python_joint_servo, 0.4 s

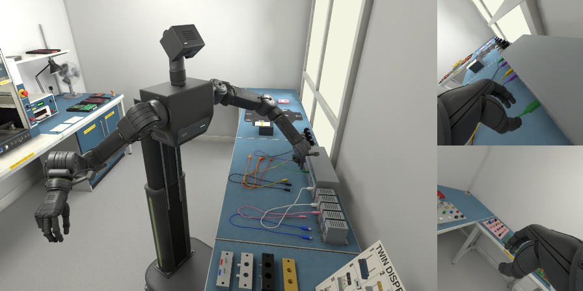R joints -45 21 84 132 52 -72 18, 182 -599 1161, 25 -17 -95, 60 -75 29, 25, tips 12 20 105, 20 58 105, 5 58 105, -8 33 55, -18 32 50. L joints 52 60 -88 70 51 -79 146, 424 544 885, 8 5 -100, 49 -87 0, 26, tips 13 -20 104, 20 -59 106, 5 -59 105, -8 -35 55, -18 -33 49. Torso joints 882. Base. Camera 838 -752 1698, -54 70 -46, 79 61 -1
right.servo_j([-0.787, 0.374, 1.461, 2.297, 0.905, -1.254, 0.308])
right.gripper.move(0.025)
right.move_thumb(0.012, 0.020, 0.105)
right.move_index(0.020, 0.058, 0.105)
right.move_middle(0.005, 0.058, 0.105)
right.move_ring(-0.008, 0.033, 0.055)
right.move_little(-0.018, 0.032, 0.050)
left.servo_j([0.907, 1.054, -1.540, 1.217, 0.892, -1.380, 2.546])
left.gripper.move(0.026)
left.move_thumb(0.013, -0.020, 0.104)
left.move_index(0.020, -0.059, 0.106)
left.move_middle(0.005, -0.059, 0.105)
left.move_ring(-0.008, -0.035, 0.055)
left.move_little(-0.018, -0.033, 0.049)
torso.move(0.882)
base.move(0.000, 0.000, 0.000)

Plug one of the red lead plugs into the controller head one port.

right.servo_j([-0.783, 0.366, 1.445, 2.302, 0.888, -1.256, 0.320])
right.move_thumb(0.013, 0.020, 0.105)
right.move_index(0.020, 0.059, 0.106)
right.move_little(-0.018, 0.033, 0.050)
left.servo_j([0.971, 1.351, -1.618, 1.585, 0.801, -1.303, 2.420])
left.move_ring(-0.008, -0.034, 0.056)
left.move_little(-0.018, -0.033, 0.050)
